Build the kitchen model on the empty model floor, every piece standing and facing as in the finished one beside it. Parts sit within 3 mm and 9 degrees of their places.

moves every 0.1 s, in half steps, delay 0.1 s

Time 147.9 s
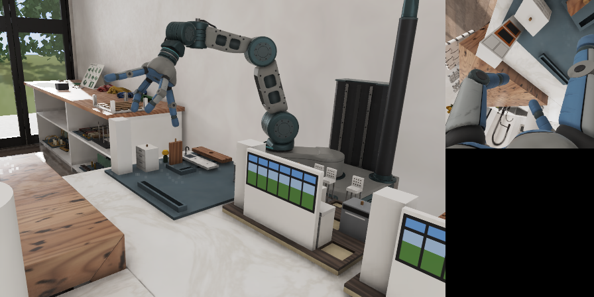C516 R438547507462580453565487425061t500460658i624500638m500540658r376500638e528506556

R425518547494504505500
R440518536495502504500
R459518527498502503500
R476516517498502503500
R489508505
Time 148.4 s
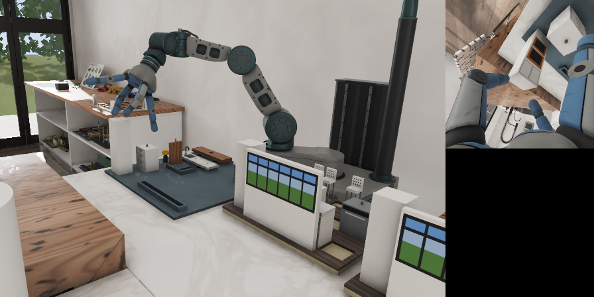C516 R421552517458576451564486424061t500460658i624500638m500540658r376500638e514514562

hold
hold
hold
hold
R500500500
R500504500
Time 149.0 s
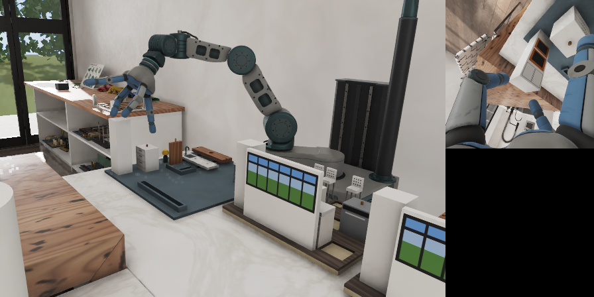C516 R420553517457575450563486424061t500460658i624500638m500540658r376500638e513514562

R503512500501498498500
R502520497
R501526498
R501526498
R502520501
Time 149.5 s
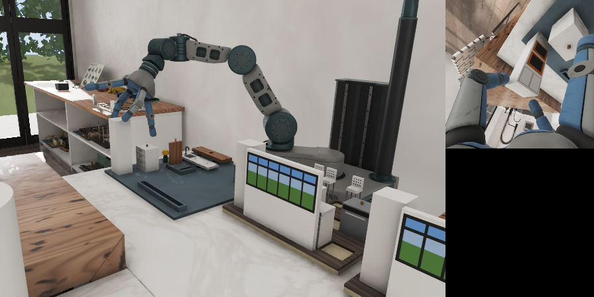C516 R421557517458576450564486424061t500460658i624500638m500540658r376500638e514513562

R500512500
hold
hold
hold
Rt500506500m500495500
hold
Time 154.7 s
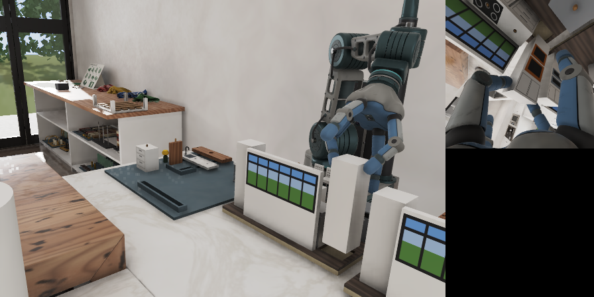C516 R557551402458575450564486424046t500468656i598500656m500532657r402500656e584503503

R500522510
hold
hold
hold
hold
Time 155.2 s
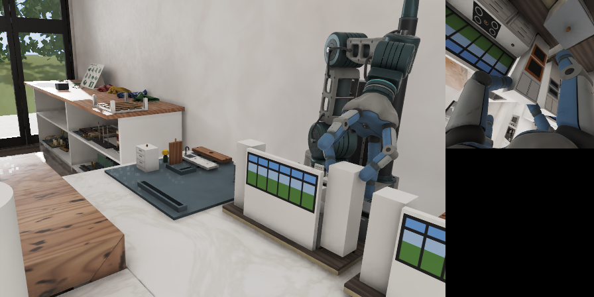C516 R558556406458576450564486424046t500468656i598500656m500532657r402500656e583503507

hold
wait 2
R500500503
R500502503500498500500
R499502502
R499500502500498500500
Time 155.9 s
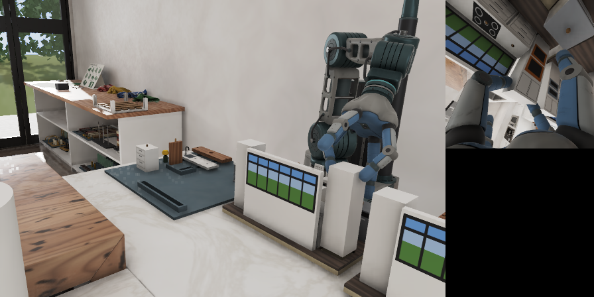C516 R558556406459576450564486425046t500468656i598500656m500532657r402500656e583503507

R500500500
hold
hold
hold
hold
hold
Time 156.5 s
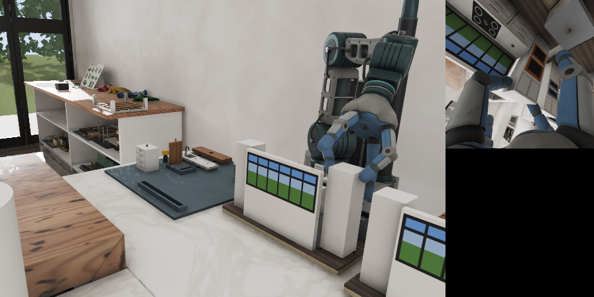C516 R557557406459576450565486425046t500468656i598500656m500532657r402500656e583503507

R499500502
R499502502
R500504500
R500506500
R500508500t500525489m500459474
R500506500
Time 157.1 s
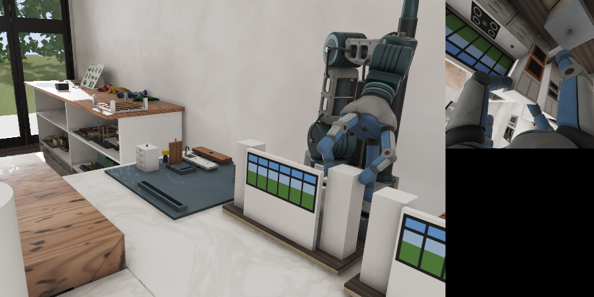C516 R557558406459576450565486425046t500468656i598500656m500532657r402500656e583503507

R502504501
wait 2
R499500502
hold
Rt500520492m500468482
Rt500507498m500488496
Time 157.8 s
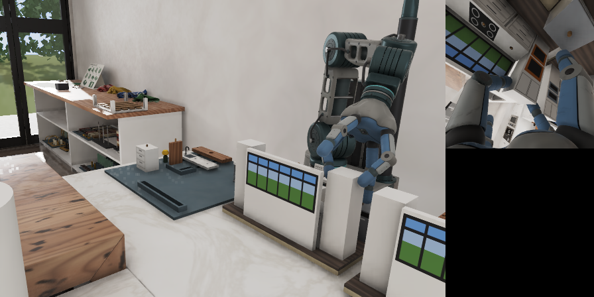C516 R557559406459576450565486425046t500467657i598500656m500532657r402500656e582503507

Rt500499500m500501500
Rt500497500m500503500
R500502500t500495500m500504500
Rt500494500i512500493m500505500r487500493
Ri515500492m500505500r483500490
Rt500498501i519500488m500503500r479500486
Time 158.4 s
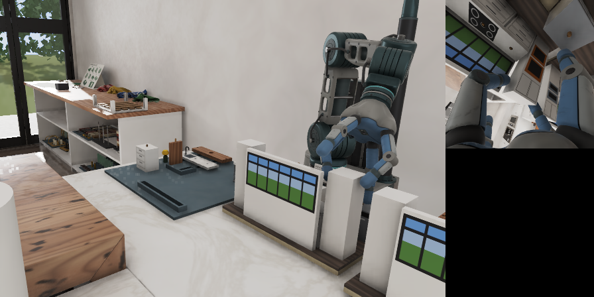C516 R557559406459576450565486425058t500461657i602500653m500538657r397500653e582503507

R500498500i516500489
R500490500i512500491r489500492
R500482500i508500494r494500495
R500476500
R500472500i502500498r498500498
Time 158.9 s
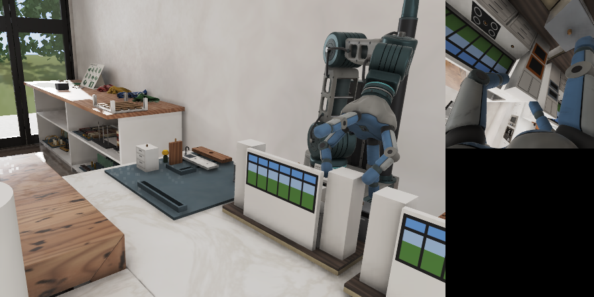C516 R557557406459576450565486425061t500460658i623500639m500540658r377500639e583503507

R500476500
R500484500
R500492500
hold
hold
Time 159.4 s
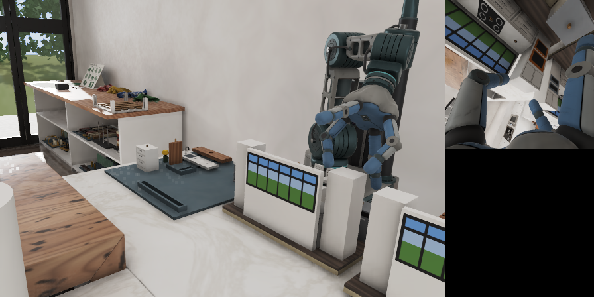C516 R557552406459576450565486425061t500460658i624500638m500540658r376500638e583503507

R497492515500504497500
R493486527499506494500
R494488523499504494500
hold
hold
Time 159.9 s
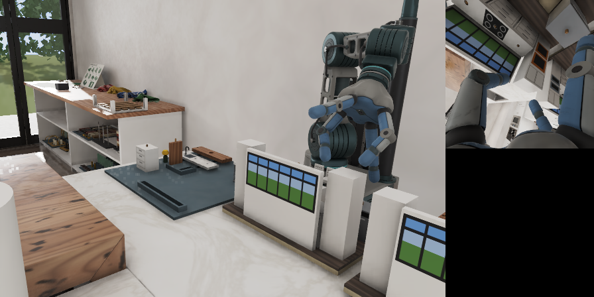C516 R556550410460577451562483423061t500460658i624500638m500540658r376500638e582503510

hold
R492500539500510490500t500507500m500494500
R484502574499520480500t500502499m500498499
R480502594500526476500t500506498i499500501m500492498r501500501
R481506589500528476500t500506500i500500499m500495500r500500499
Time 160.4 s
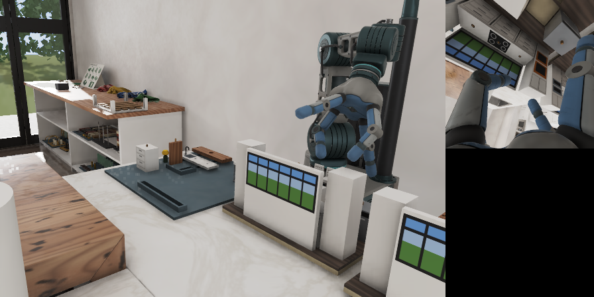C516 R554551420463580454553478418054t500464657i624500638m500537657r376500638e581503516

R482510581501530474500t500504501m500492501
R482510578503530475500t500503501i501500499m500498501r499500499
R481514575503530475500t500504500m500496500
R482520571505530476500t500505499m500496499
R473522566505532476500t500508497i495500504m500490496r505500504
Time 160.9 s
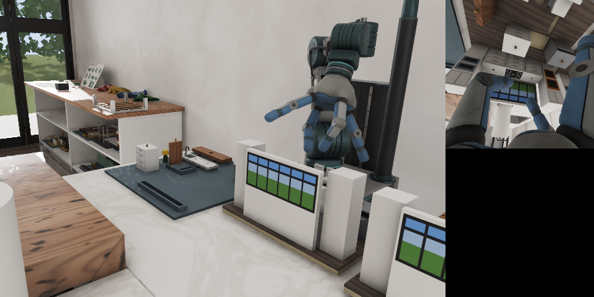C516 R550554441471588463523469408041t500471658i625500638m500530657r375500637e576505531

R466522562503532478500t500502499i499500501m500498499r501500501
R461520558505532479500t500498501m500501501
R461516558507532480500i502500498r498500498
R460514557507532480500t500498501
R460514557507532480500
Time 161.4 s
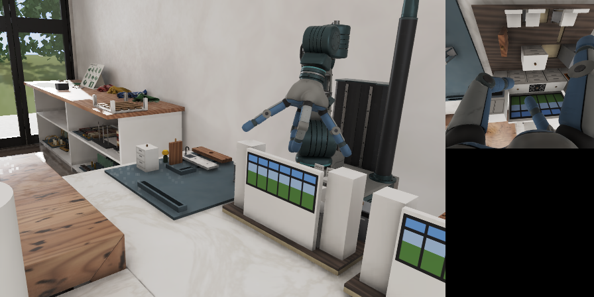C516 R542559456478594473493471405036t500473657i623500639m500527657r377500639e573507540

R459516559505534482500
R458516559507534483500
R459514559507534483500
R456514559509534484500
R453516563509534484500
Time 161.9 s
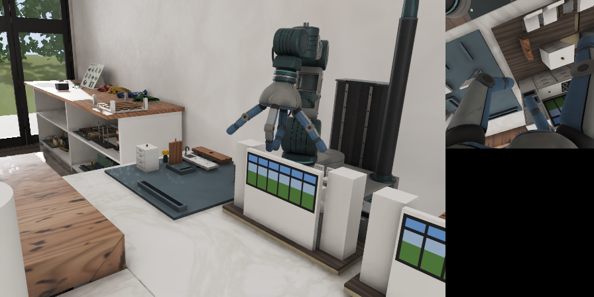C516 R530563473488598485456482412037t500472657i624500638m500528657r376500638e570508546

R453516567510534485500
R449518572509534487500
R449522572511532488500
R452524564510528490500
R459522554507522493500
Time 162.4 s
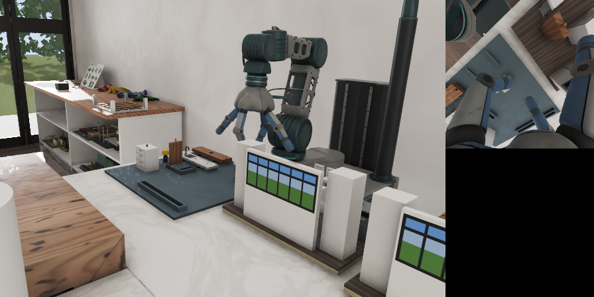C516 R518569492498600496430496428037t500472657i624500638m500528657r376500638e567506548

R472520539505514496500
R484518526504508498500
R493510510
hold
R500500500
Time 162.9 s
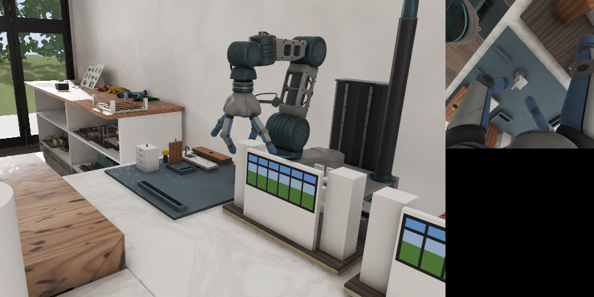C516 R512573500501600500424501436037t500472657i624500638m500528657r376500638e566505548

hold
R500502500
R501512498
R501526498499500502500
R501540498
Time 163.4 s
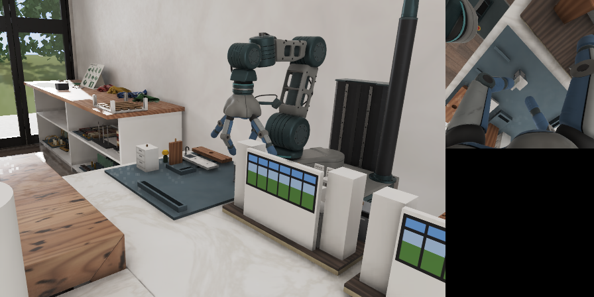C516 R512575500501600500424500435037t500472657i624500638m500528657r376500638e565505548

R500544500
R500538500
R500526500
R500514500
hold
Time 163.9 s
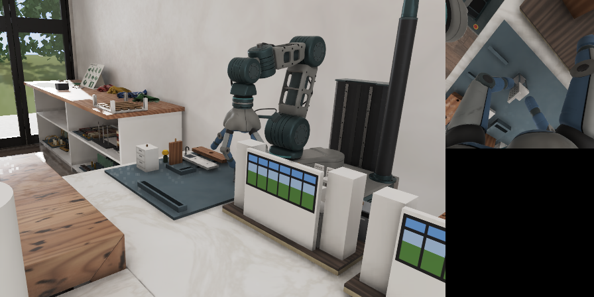C516 R512583499500600500424500435037t500472657i624500638m500528657r376500638e565505547

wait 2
Rt500505500m500495500
hold
Rt500505500
Rt500505500m500495500
Rt500505500m500495500
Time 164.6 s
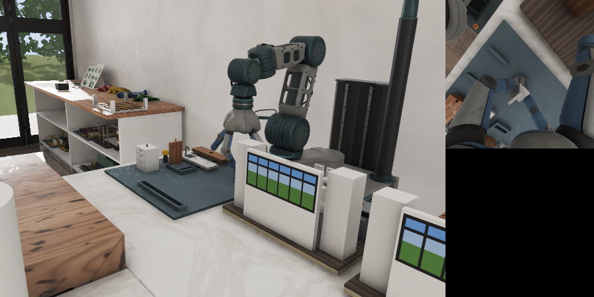C516 R512584499500600499424500435028t500477657i624500638m500524657r376500638e565505547

Rt500501500m500499500
Rt500501499i499500502m500497498r501500502
Ri498500502r502500502
R503492500t500504499i496500504m500495498r504500504
R507474497t500504499i494500505r506500505
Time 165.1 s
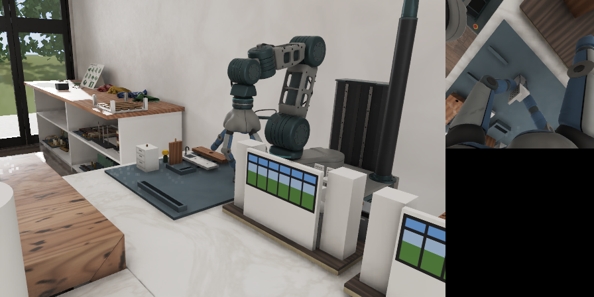C516 R512584499500600500424500435025t500478658i623500639m500522657r377500639e565505547

R520456489
R539442476
R558434463i498500502r502500502
R569436451
R574442444
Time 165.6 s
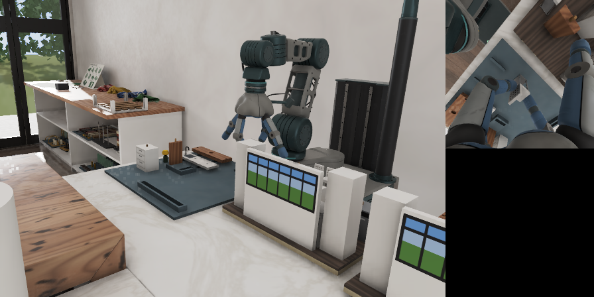C516 R522570493499600499424499435025t500479658i617500644m500523658r383500644e569506549

R577444439i501500499r499500499
R577444439i503500498r497500498e512498469
R576446441
R577446439
R579446440
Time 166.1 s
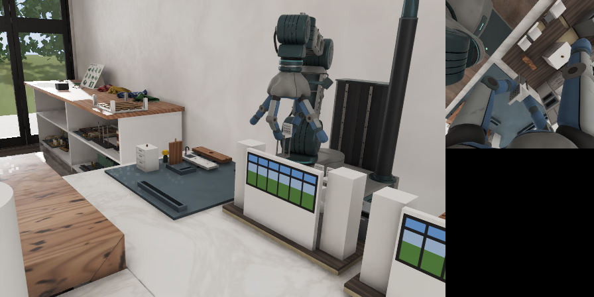C516 R542555478499600500424499436025t500479658i619500643m500523658r381500643e572507543

R581452440
R588466442
R590488449
R589516457
R575546470
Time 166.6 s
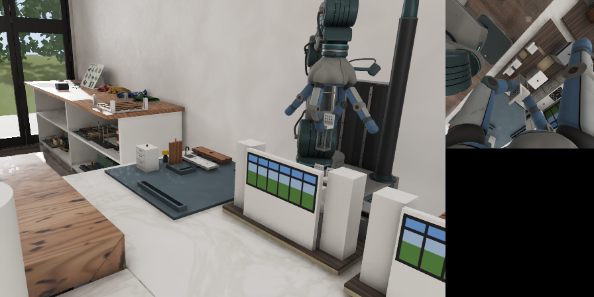C516 R562546464499600500424499435025t500479658i619500643m500523658r381500643e574505532

R553576481
R529592491e513504509
R510596497e512504511
R500590500
R497580500
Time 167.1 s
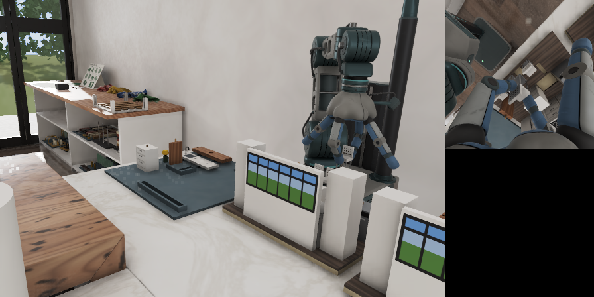C516 R575568459500600500424500435025t500479658i619500643m500523658r381500643e578505531

R497562500
R499544502
R499526502
hold
hold
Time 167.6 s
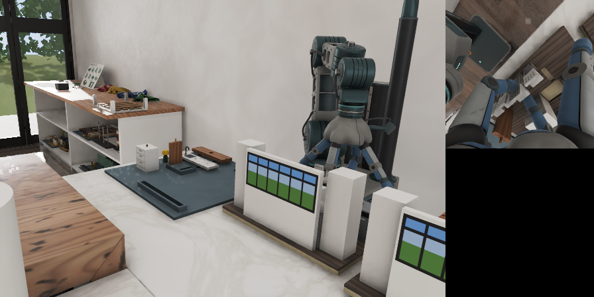C516 R574580460500600500424500435025t500479658i619500643m500523658r381500642e578505531

hold
hold
R502500501500502500500
hold
R502504501
R500506500
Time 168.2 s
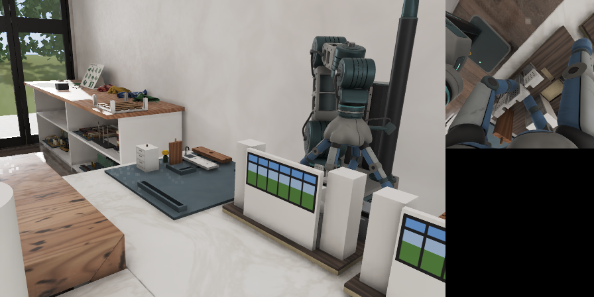C516 R575581460500600500423500436025t500479658i619500643m500523658r381500642e578505531

R500508500
R502510501
R502508501
R500506500
hold
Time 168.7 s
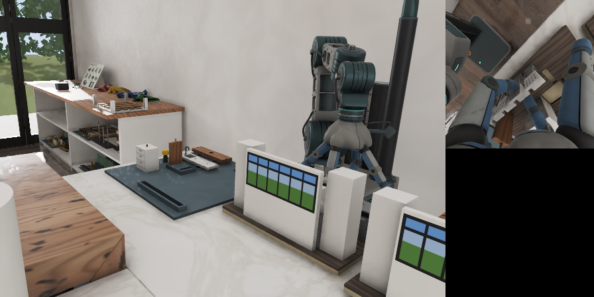C516 R575583460500600500423500436025t500479658i619500643m500523658r381500642e578505531

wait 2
Rt500501499m500498499
Rt500501500m500499500
Rt500498500m500502500
Rt500496500m500504500
Rt500492500i501500499m500507500r499500499
Rt500494500i503500497m500504500r497500497
Rt500497500i504500497r496500497
